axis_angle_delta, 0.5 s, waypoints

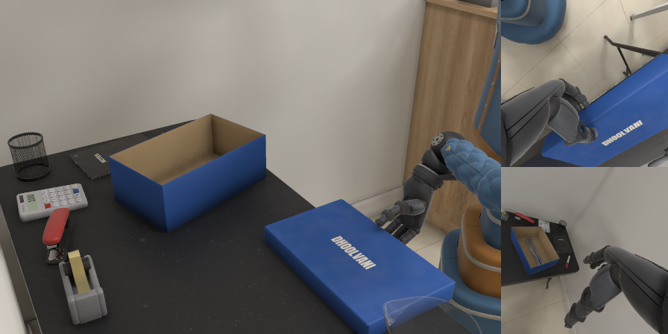R 511 -23 482, 0 0 -100, 100 0 0, 96, tips 17 -13 122, 29 106 123, 6 107 125, -18 107 121. L 337 335 20, 70 70 -18, 12 13 98, 44, tips 17 -15 124, 26 -74 124, 6 -76 125, -15 -76 121. Camera 338 1278 685, 24 -84 -49, -96 -26 -2

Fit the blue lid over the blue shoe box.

right position: 0.0 0.0 0.0
left position: 0.0 0.0 0.0; gripper: 2.8; thumb: 0.0 -0.9 0.0; index: 0.0 0.7 0.0; middle: 0.0 1.0 0.0; ring: 0.0 1.0 0.0
